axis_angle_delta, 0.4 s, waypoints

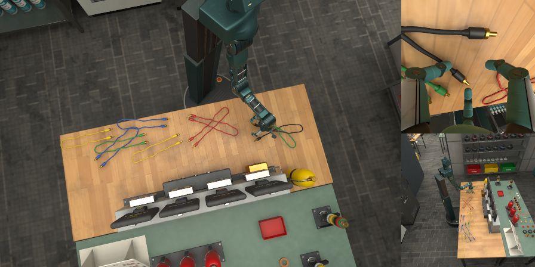R 430 -91 34, -23 -24 -94, -68 -66 33, 75, tips 0 -45 152, 40 23 152, -40 23 152. Base. Camera 327 -520 1482, -9 11 -99, 74 67 0

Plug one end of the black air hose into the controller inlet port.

position: 0.6 -0.7 2.1; rotation: -0.22 0.94 0.25 1.0; gripper: 7.9; thumb: 0.0 -0.5 0.2; index: 0.0 0.0 0.1; middle: 0.0 0.0 0.1
